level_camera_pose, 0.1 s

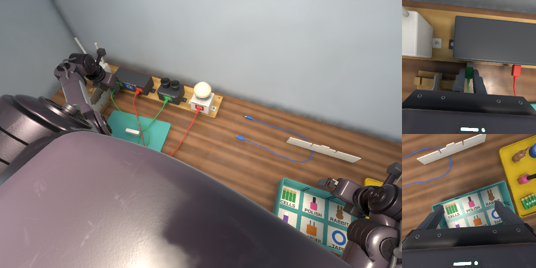R 402 579 111, 19 94 29, 83 0 -56, 110. L -390 692 609, 12 94 32, 94 0 -34, 16. Base. Head 34 62. Camera 747, 0 88 47, 100 0 0
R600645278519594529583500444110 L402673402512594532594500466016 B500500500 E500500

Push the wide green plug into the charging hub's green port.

L403673403512594532594500466000 E499500
